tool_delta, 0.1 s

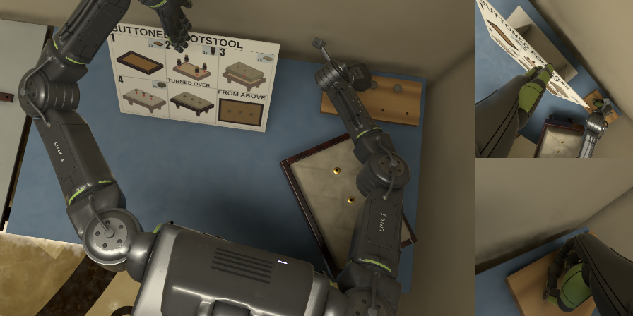R 323 1223 445, 1 100 0, 92 -1 40, 10, tips 17 30 106, 18 65 107, 6 45 63, -10 41 57, -22 41 51. L -48 845 439, 88 46 -15, 44 -89 -13, 30, tips 55 -104 75, 27 -144 97, 4 -154 102, -18 -145 98, -40 -123 85. Base. Camera 1236, 0 98 18, 100 0 0

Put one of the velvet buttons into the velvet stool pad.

R500499494500500500490t501507497i501493497m500500500r499501499l500500499 L500500500500500500501t500500500i500500500m500500500r500500500 B500500500
